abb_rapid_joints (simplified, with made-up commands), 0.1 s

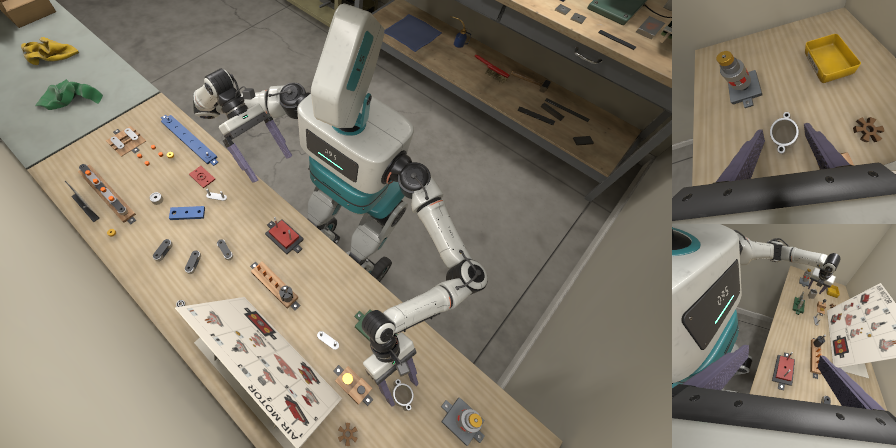R joints 69 54 -19 131 -58 89 -12, 294 -105 269, 9 74 -66, 99 2 15, 128. L joints 66 66 -56 93 -134 106 91, 494 561 64, 13 55 -83, 97 -23 0, 74. Torso joints 287. Base. Camera 700 456 1151, -38 -29 -88, -65 76 3
T_ROB_R: MoveAbsJ [69.5,54.4,-19.0,130.9,-57.6,88.7,-11.6], v10, fine, tool0;
T_ROB_R: g_MoveTo 128.0;
T_ROB_L: MoveAbsJ [66.2,65.9,-55.5,93.1,-134.3,106.3,91.0], v10, fine, tool0;
T_ROB_L: g_MoveTo 73.5;
Set_torso [286.8];
Set_base [0.0,0.0,0.0];

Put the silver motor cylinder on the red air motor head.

T_ROB_L: MoveAbsJ [63.8,66.3,-56.1,92.0,-134.9,103.0,91.5], v150, fine, tool0;
